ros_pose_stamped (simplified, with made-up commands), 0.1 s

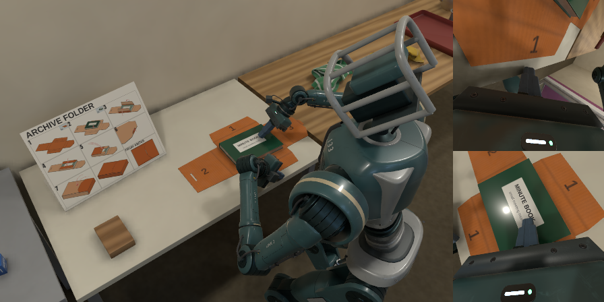R 479 -196 39, 39 55 -74, 82 -57 1, 0. L 320 -73 15, -23 -67 -70, -23 -66 71, 0. Base. Camera -117 800 1098, 44 -56 -70, -81 -59 -3
right_pose: {position: {x: 0.4785, y: -0.1963, z: 0.0392}, orientation: {x: -0.826, y: -0.434, z: -0.323, w: 0.161}}
right_gripper: {position: 0.0000}
left_pose: {position: {x: 0.3198, y: -0.0725, z: 0.0151}, orientation: {x: 0.910, y: -0.154, z: -0.065, w: 0.379}}
left_gripper: {position: 0.0000}
base: {forward: 0.0000, left: 0.0000, turn_left: 0.000}

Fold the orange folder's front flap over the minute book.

right_pose: {position: {x: 0.4773, y: -0.1978, z: 0.0186}, orientation: {x: -0.833, y: -0.434, z: -0.304, w: 0.158}}
left_pose: {position: {x: 0.3384, y: -0.0773, z: 0.0141}, orientation: {x: 0.910, y: -0.148, z: -0.066, w: 0.382}}
base: {forward: 0.0000, left: -0.0001, turn_left: 0.000}
